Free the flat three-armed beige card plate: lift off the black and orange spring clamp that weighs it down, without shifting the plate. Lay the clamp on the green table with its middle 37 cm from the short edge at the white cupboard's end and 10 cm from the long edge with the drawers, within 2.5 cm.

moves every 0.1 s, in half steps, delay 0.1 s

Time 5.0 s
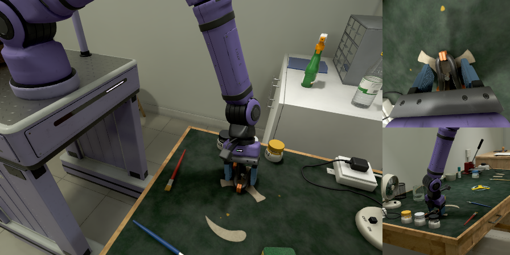C536 R537622354502591458409520537060e488484387

R500498500500500500460
R500498500500500500490
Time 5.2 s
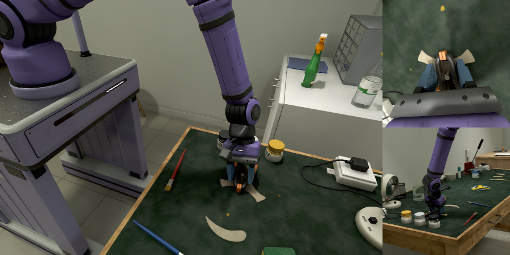C536 R537621354502591458409519537045e488483387

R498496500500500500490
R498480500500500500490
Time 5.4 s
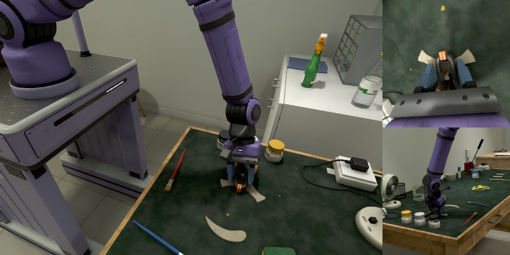C536 R537621354502591458409519537044e488484387

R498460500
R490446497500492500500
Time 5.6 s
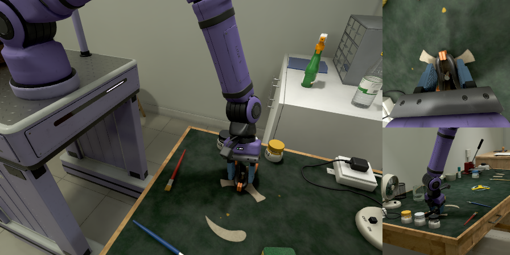C536 R537620354502591458409519537044e488482387

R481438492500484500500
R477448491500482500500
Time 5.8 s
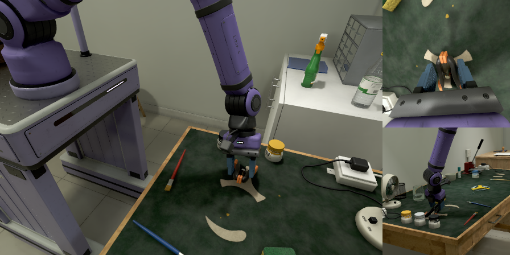C536 R536613353504591458408519533046e485477386

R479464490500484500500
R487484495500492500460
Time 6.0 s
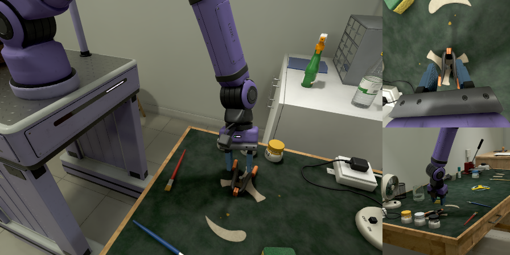C536 R534608352507591459406519527034e482471386

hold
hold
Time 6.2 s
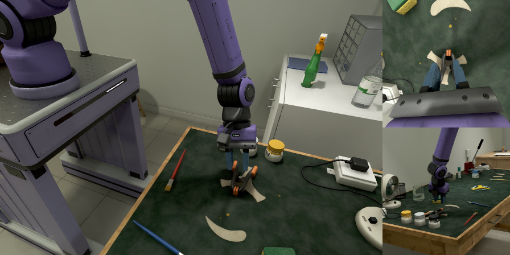C536 R533606352508591459405519525018e481469386

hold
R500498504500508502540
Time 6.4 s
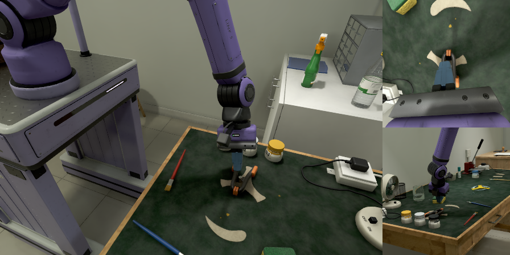C536 R533607352508591459405519525000e481469386

R503498506501516506540
R503498506499522508540
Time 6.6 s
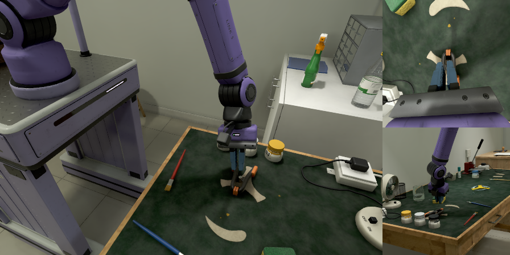C536 R533607352506591459406519527007e481469386

R503498508499522508540
R505498507501520506540
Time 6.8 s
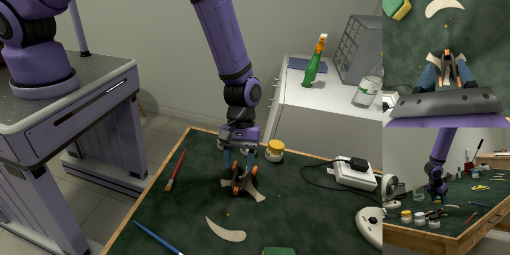C536 R534607353498591458408515537058e481471384

R503500506500516504525
hold
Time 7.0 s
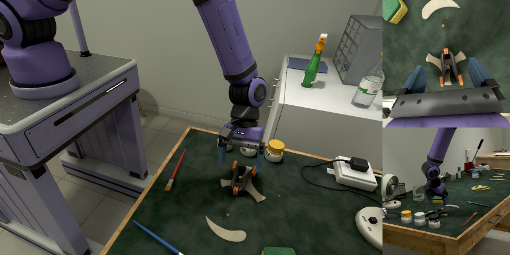C536 R534607353494591459411513543093e482472383

R500498502500502502500
hold
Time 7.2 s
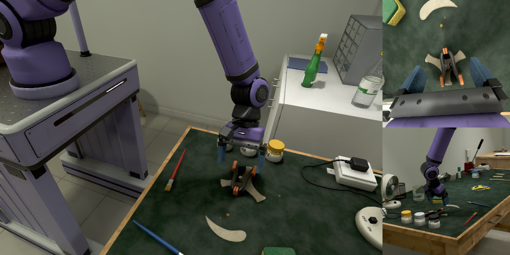C536 R534607354492591459412512545093e482473383

hold
R498498500
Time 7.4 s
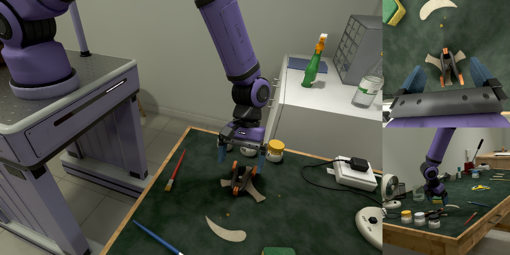C536 R534607353491591459412512545093e482473383

hold
R498498498
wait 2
